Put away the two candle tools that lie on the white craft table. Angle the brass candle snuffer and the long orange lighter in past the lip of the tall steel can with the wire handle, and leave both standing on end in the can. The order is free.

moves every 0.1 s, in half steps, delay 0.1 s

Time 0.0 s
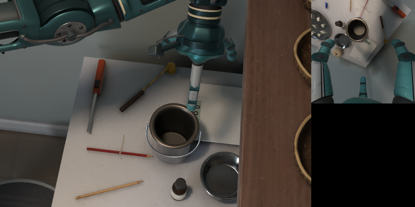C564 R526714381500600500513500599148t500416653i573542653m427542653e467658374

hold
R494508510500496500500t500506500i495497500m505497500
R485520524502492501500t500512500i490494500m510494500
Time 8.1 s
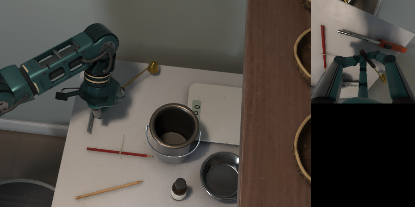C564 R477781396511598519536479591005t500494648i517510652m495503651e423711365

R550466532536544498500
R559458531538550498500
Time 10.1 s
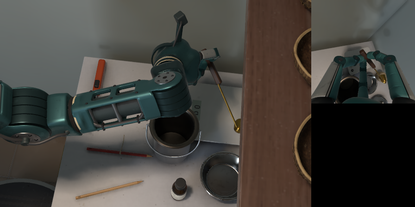C564 R533724392555568548560508420005t500494648i517510652m495503651e448699345

R520454467535536536500
R515456469536534539500
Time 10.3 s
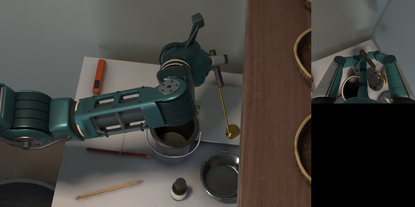C564 R535721389553569549550521416005t500494648i517510652m495503651e448698344

R512462470537534541500
R509468473536532543500
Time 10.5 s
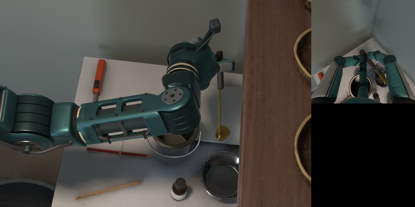C564 R537715385549570553532542415005t500494648i517510652m495503651e450696341

R507472477534530543500
R504480480534526543500
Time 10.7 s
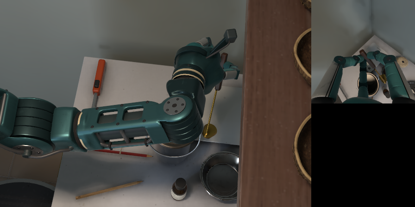C564 R538712383544570556515556419005t500494648i517510652m495503651e451696339

R502492484531524539500
R497508486524520530500
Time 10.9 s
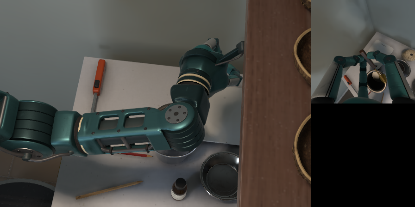C564 R538710381538569561498567426005t500494648i517510652m495503651e451695337

R494522489517514520500
R494518493511508511500
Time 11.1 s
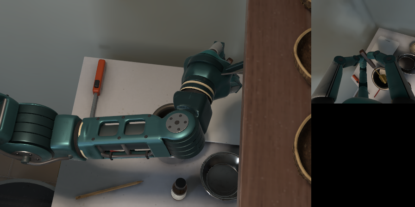C564 R537711379536568564486572432005t500494648i517510652m495503651e449697337

hold
hold
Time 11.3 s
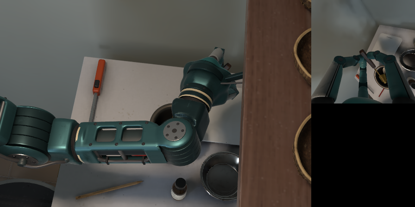C564 R537713379535567565483573434005t500494648i517510652m495503651e449697336

R487516499500498494500
R476536496503498488500
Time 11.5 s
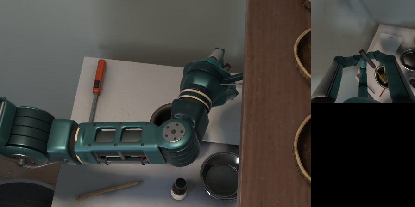C564 R537713379535567566483574434005t500493648i517510652m495503651e448698336

R467556491506498485500
R466566488509500484500
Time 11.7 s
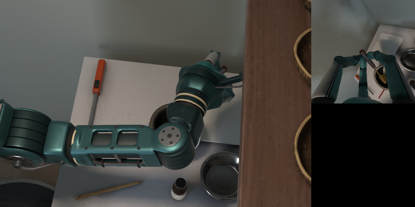C564 R534718379538564567487575435005t500494648i517510652m495503651e443702336

R464578487508500486500
R466582488505498487500
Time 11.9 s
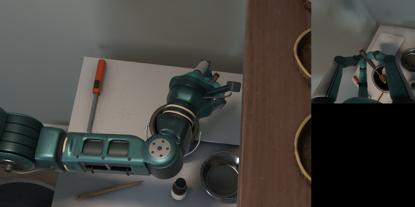C564 R532723377541561568490577437005t500494648i517510652m495503651e441704336

R472580488505498489500
R478574491503500493500
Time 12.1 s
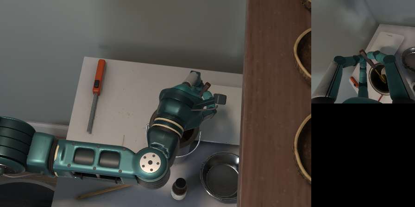C564 R527733376544557570495579439005t500494648i517510652m495503651e436707335

R483564495502500496500
R488552497501500498500
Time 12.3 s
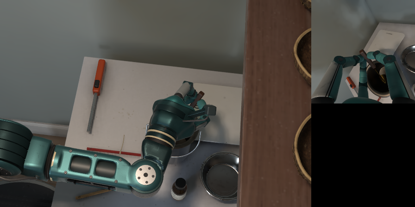C564 R525741375545555571497580440005t500494648i517510652m495503651e436707335

R493538497501500498500
R493528497
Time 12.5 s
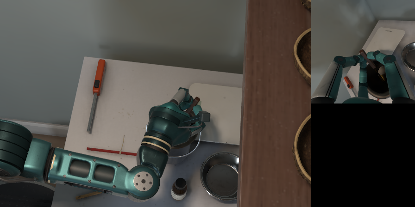C564 R524745375546554571498580441005t500494648i517510652m495503651e436707334

R494520498
R498514499
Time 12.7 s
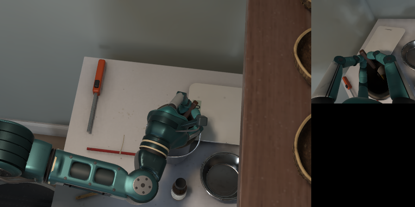C564 R523748375546554571498580441005t500494648i517510652m495503651e437706334

R500508500
R500502500499500497500
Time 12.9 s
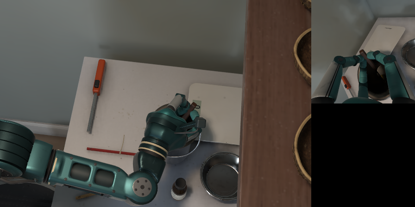C564 R523749375546554571498580441005t500494648i517510652m495503651e437706334

hold
R498500499500500500500
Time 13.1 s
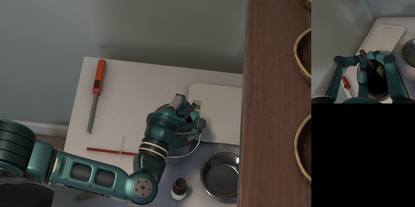C564 R523750375546553571499580440005t500494648i517510652m495503651e437706334

Rt500515491m527485477
R500500500t500505496i478488486m516491486
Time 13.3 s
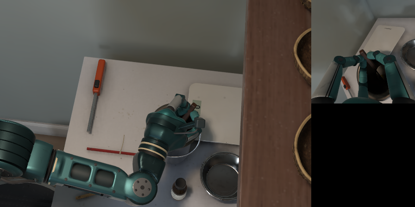C564 R523750375546553571499580440005t500494648i517510652m495503651e437706334

R502502501t500487502i497498497m494503498
Rt500478504i511506500m478513501
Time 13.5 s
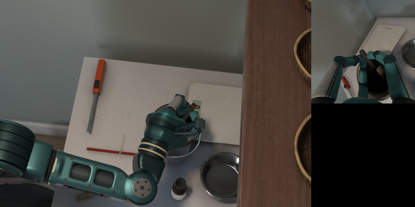C564 R523750375546553571498580440005t500493648i517510652m495503651e437706334

R502500501t500478504i513508501m475515502
R504500502t500478503i515509502m477513503
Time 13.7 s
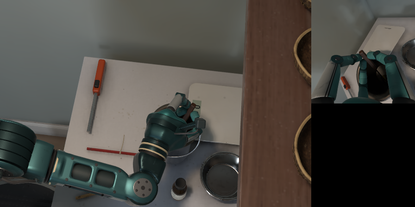C564 R524750375546553571498580441025t500479651i520512651m485509651e438706334

R506498502t500490501i507504501m490506501
R504484500t500496500i502501500m498501500
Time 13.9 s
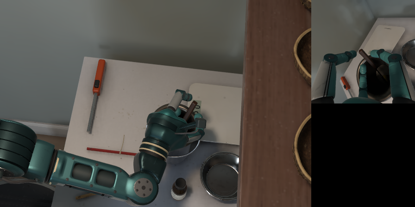C564 R524750375546553571498580441051t500467652i530517653m470517652e439705334

R504464495t500501500i499499500
R502440494498498499500
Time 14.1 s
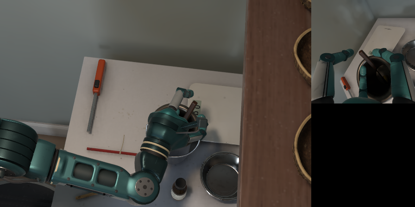C564 R524749375546553571498580440054t500465652i531518653m469518652e438705334

R495426502495496502500t500501500
R470436531482490508500
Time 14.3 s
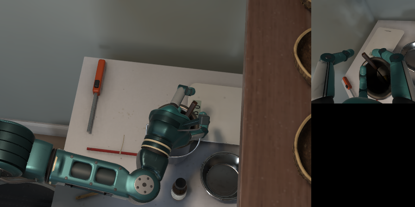C564 R525741374545554571499580440052t500466652i530517653m470517652e435708335

R443464563465486516500
R427496580456488523500
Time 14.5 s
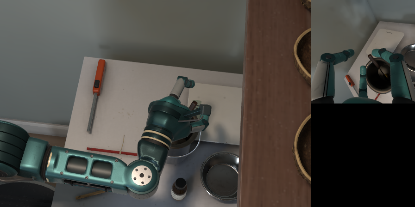C564 R523736376542559569499577436052t500466652i530517653m470517652e433709336

R422520582452494527500
R422538578450504531500
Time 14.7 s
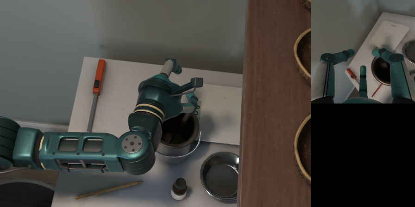C564 R515736384534572561497565424052t500466652i530517653m470517652e429711340

R423546574451514534500
R427552571454522533500
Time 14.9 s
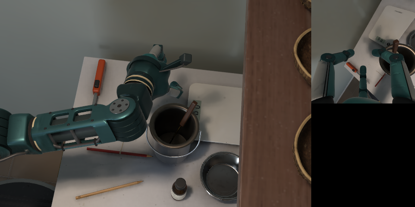C564 R505741394524587542487546412052t500466652i530517653m470517652e424714348

R429558570457526530500
R432562569459528524500
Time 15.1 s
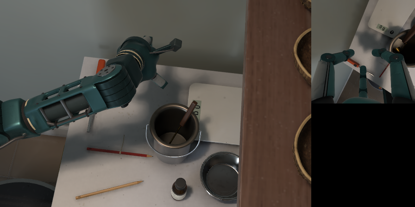C564 R497747401517595526475529408052t500466652i530517653m470517652e421714353

R433564572463528521500
R436566571467526517500
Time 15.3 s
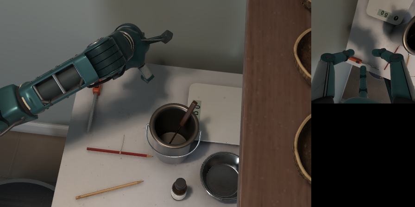C564 R492752406512598514467517407052t500466652i530517653m470517652e420714356

R439568568471522512500
R440568560475516507500
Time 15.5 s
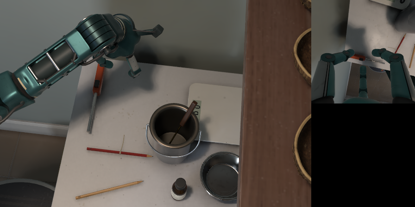C564 R483760414505600498456501410052t500466652i530517653m470517652e419713364

R444562550478512506500
R455550535483508504500
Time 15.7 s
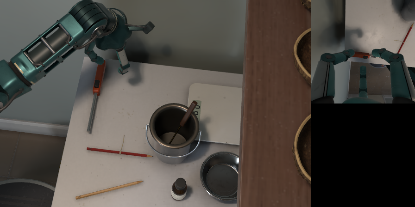C564 R477767420502599489451492413052t500466652i530517653m470517652e418712368

R468538524490504502500
R484522513
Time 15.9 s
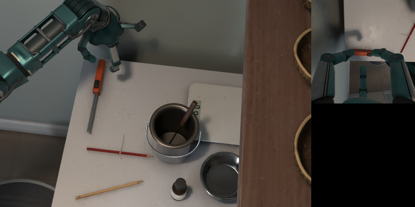C564 R474771423500599484449487415052t500466652i530517653m470517652e418711370

R494508504
R500500500500500500500
